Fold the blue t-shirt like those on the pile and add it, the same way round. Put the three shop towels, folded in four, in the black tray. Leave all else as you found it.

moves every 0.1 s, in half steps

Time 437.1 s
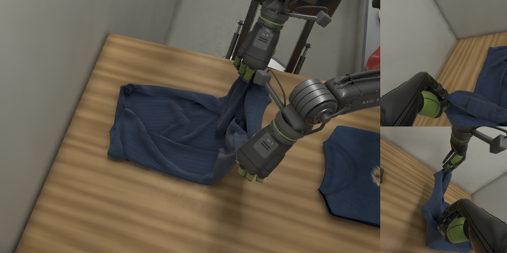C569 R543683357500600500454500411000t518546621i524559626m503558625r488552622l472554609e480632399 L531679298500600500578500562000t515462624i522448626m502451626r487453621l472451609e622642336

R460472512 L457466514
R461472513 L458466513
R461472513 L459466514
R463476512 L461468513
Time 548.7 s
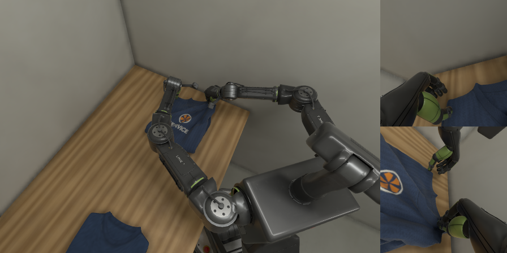C560 R540731422510599509433500574000t514549624i522550626m502547625r488547621l472549610e625665382 L494730433500600500504500400032t515477625i521430626m504430625r487429622l472427609e484670334

L509524489501500499500
L510524490
L507516493e503506500
L506510495e504500504
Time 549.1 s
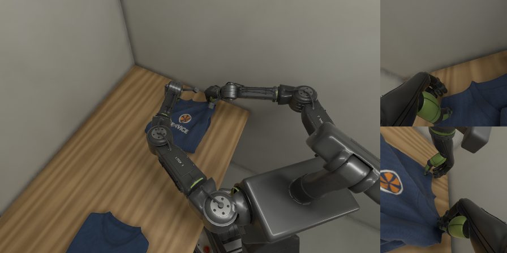C560 R540731422510599509433500574000t514549624i522550626m502547625r488547621l472549610e625665382 L496735432500600500504500400032t515477625i521430626m504430625r487429622l472427609e483673333

hold
hold
hold
Lt500494500i500506500m500505500r500505500l500505500
hold
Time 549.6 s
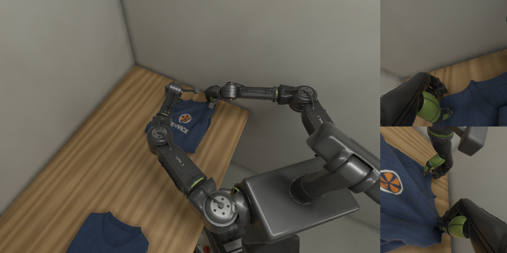C560 R540731422510599509433500574000t514549624i522550626m502547625r488547621l472549610e625665382 L496736432500600500504500400030t515475625i521431626m504431625r487430622l472429609e483672333

Lt500494500i500507500m500505500r500505500l500505500
Lt500495500i500507500m500505500r500505500l500505500
Lt500495500i500507500m500505500r500505500l500505500
Lt500495500i500507500m500506500r500505500l501505500
